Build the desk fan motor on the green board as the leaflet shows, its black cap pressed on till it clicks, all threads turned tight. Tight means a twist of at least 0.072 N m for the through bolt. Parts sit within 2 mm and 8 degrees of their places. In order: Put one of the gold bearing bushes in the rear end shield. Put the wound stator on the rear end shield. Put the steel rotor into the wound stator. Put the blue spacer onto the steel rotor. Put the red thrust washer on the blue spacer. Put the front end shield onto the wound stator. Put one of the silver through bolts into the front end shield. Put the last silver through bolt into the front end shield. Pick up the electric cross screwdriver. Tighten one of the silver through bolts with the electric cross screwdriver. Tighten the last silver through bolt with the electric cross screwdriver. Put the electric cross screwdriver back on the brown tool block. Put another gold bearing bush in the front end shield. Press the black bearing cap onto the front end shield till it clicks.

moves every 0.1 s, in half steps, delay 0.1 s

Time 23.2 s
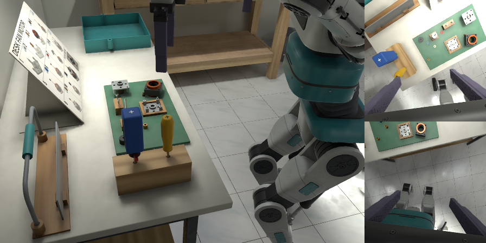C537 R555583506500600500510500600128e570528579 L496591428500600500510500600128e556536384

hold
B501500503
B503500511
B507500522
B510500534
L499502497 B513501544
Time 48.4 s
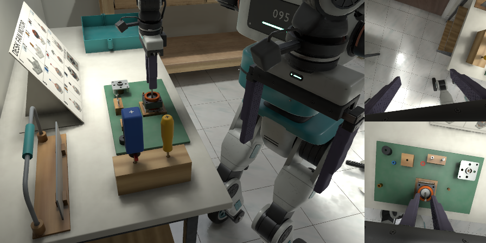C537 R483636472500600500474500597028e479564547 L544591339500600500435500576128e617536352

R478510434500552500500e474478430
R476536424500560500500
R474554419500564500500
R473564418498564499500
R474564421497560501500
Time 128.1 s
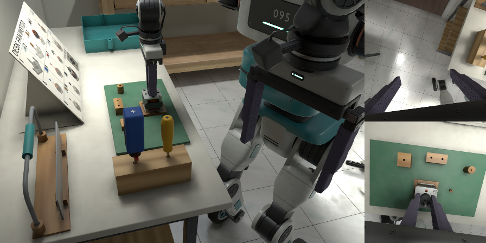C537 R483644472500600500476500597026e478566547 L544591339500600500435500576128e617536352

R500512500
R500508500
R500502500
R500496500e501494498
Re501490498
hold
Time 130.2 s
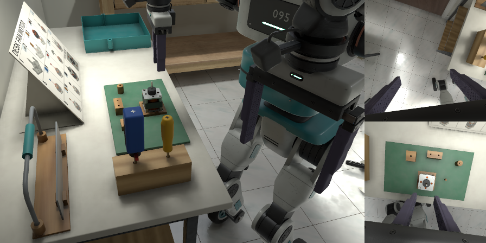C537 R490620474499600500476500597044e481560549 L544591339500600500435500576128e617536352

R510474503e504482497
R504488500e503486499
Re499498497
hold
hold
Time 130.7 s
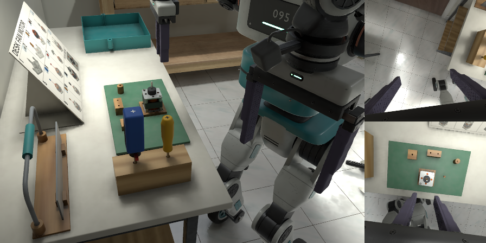C537 R492614475500600500476500597044e481557548 L544591339500600500435500576128e617536352

hold
hold
hold
hold
hold
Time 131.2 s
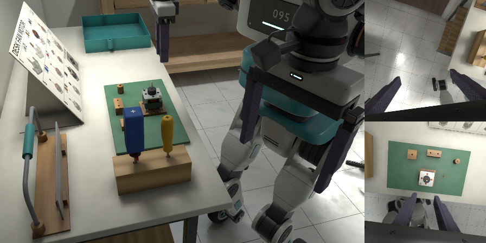C537 R492614475500600500476500597044e481557548 L544591339500600500435500576128e617536352

hold
hold
hold
hold
hold
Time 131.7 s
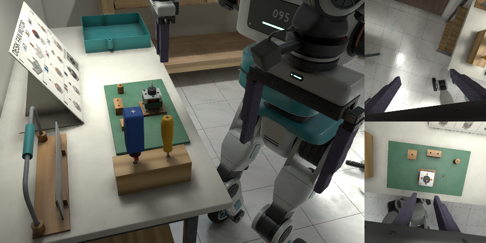C537 R492614475500600500476500597044e481557548 L544591339500600500435500576128e617536352

done
